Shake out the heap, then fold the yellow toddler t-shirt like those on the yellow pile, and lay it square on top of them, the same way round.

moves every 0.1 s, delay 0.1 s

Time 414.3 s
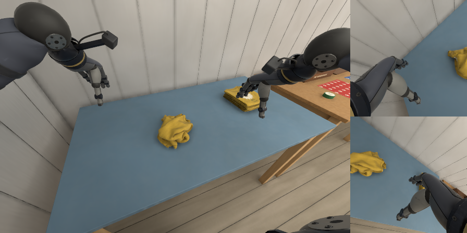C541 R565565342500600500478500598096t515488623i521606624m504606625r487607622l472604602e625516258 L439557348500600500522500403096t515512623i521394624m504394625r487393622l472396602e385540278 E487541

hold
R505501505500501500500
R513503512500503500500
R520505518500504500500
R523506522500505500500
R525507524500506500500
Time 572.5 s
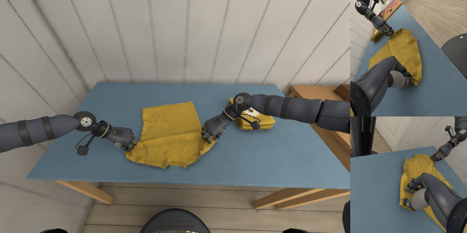C548 R545635334500600499407500463020t515529624i521564625m504564625r488565622l472567609e614556293 L447636322500600500400500493000t512459626i517451625m503449626r487453622l472451609e370558274 E500548

hold
R500501500
R501503499
R502505499
R502506499
R502505499
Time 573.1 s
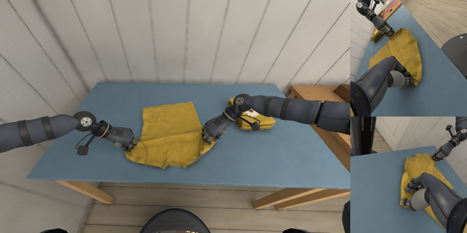C548 R545636333500600499407500463020t515529624i521564625m504564625r488565622l472567609e614556292 L447636322500600500400500493000t512459626i517451625m503449626r487453622l472451609e370558273 E500548

R502505499
R501505500
R501505500
R502505499
R500500500
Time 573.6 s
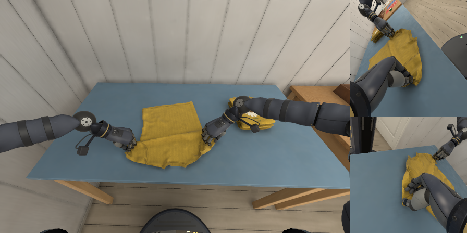C548 R546638333500600499407499463019t515529624i521564625m504564625r488565622l472567609e614558292 L447636322500600500400500493000t512459626i517451625m503449626r487453622l472451609e370558274 E500548

hold
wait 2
Rm500501500
Ri501501500
Rt500503500i501498500m500498500r500497500l500496500
R501501500t500505500i500496500m500496500r500495500l500494500
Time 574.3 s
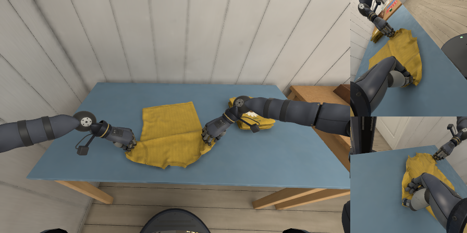C548 R546638333500600499407500463019t515529624i521564625m504564625r488565622l472567609e614558292 L447636322500600500400500493000t512459626i517451625m503449626r487453622l472451609e370558274 E500548

Rr500495500l500494500
R501502500t500504500i500496500m500496500r500495500l500494500
Rt500504500i500496500m500496500r500495500l500494500
R500502500t500504500i500496500r500495500l500494500
Rt500504500i500496500m500497501r500495500l501494500
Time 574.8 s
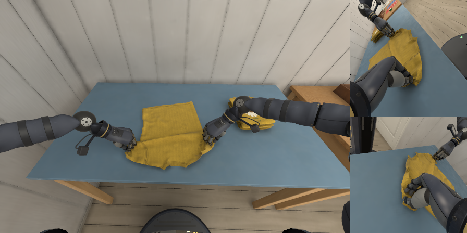C548 R546638333500600499407500463008t515535624i521559625m504558624r488558622l472558610e614558292 L447636322500600500400500493000t512459626i517451625m503449626r487453622l472451609e370558274 E500548

R501503500t500504500i500496500m500497501r500495500l501494500
Rt500505500i500495500m500496501r500495500l500494500
Rt500505500i500495500m500496500r500494500
Rt500506500i500495500m500496500r500495500
Rt500507499i500494499m500495500
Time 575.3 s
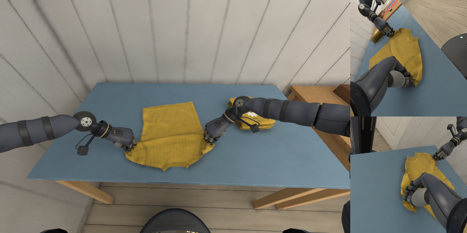C547 R546638333500600500407499463000t515539625i521554626m504554625r488550622l472549610e614558292 L447636322500600500400500493000t512459626i517451625m503449626r487453622l472451609e370558274 E500548

R501503501t501507498i499496499m500499500
Rt501516494i499490496m500496498
R502503500t502525491i498486495m500494497
Rt503528489i498485494m500493497
hold
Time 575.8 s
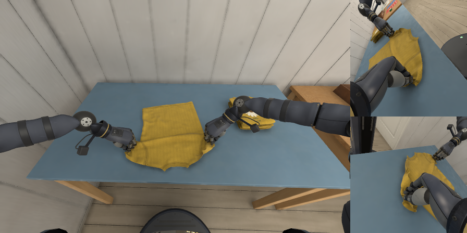C548 R546638333500600500407499463000t514540626i521553626m504553626r488547622l472549610e614558292 L447636322500600500400500493000t512459626i517451625m503449626r487453622l472451609e370558274 E500548

hold
hold
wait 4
R501500501500502500500 L500500500
R501498500500503500500 L500500499500499500500
R501496500500503500500 L499500497
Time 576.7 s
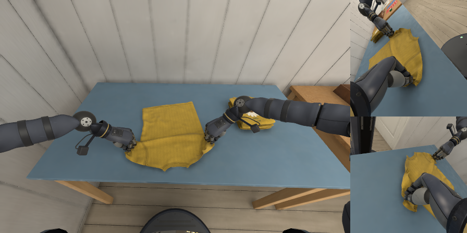C548 R546638333500600500406499465000t513540625i518553626m503552625r488547622l472549610e615558292 L447636322500600500400500492000t512459626i517451625m503449626r487453622l472451609e370558273 E500548

R502494499501504499500 L499500496500499500500
R502495499501505499500 L499500495500498500500
R503497498500505500500 L499500495
R503499497500506501500 L500500494500499500500
R504500495500506500500 L500500493500498500500
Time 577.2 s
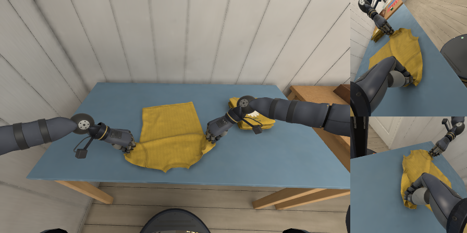C548 R547636332500600500404500472000t513540625i518554626m503552625r488547622l472549610e617556289 L446635320500600500401500490000t512459626i517451625m503449626r487453622l472451609e369557271 E500548

R504500493500506500500 L499500492
R504500493500505500500 L500499491500499500500
R504501494500504500500 L500500492500499500500
R504501494500504500500 L500500494500499500500
hold
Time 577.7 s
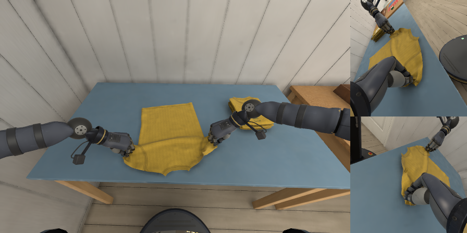C548 R549636329500600500402500482000t514541625i518554626m503552625r488547622l472549610e621556285 L446636316500600500401500487000t512459626i517451625m503449626r487453622l472451609e367557268 E500548

L500500499
hold
hold
L501494500500499501500
L502488500500499502500
L503486500500499503500
